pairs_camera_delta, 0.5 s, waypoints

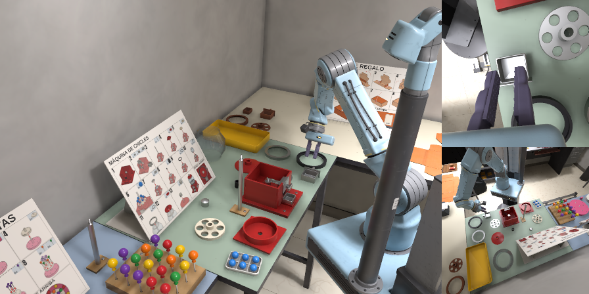R 338 27 1559, -26 97 1, -88 -24 41, 19. Base. Camera 918, 0 -86 -50

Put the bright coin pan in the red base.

position x=+28 y=+29 z=+53 rotation rx=-5.1 ry=-1.6 rz=+2.2 | base forward=+0 left=+0 turn_left=+0.0
